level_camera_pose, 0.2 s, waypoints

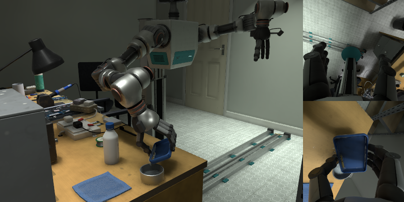R 28 360 766, 48 88 5, 86 -46 -23, 70, tips 0 -47 145, 23 41 147, 0 41 147, -23 41 147. L 547 104 1263, 0 100 0, -58 0 -82, 126, tips 0 76 145, 23 -74 147, 0 -74 147, -23 -74 147. Camera 445, 0 25 97, 100 2 0
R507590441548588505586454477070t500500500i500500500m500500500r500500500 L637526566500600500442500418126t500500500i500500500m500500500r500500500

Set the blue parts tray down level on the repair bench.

R506591448534594501591467473056t500512499i500494499m500494499r500494499
